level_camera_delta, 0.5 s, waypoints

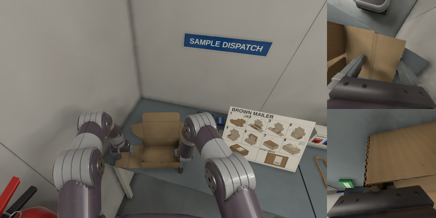R 102 847 504, 0 84 54, -100 1 -1, 14. L -230 851 484, 7 100 0, -100 7 -2, 94. Base. Camera 873, 0 69 72, 100 0 0

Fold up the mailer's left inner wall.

R498511500504499500495 L508466502483502482499 B500500500
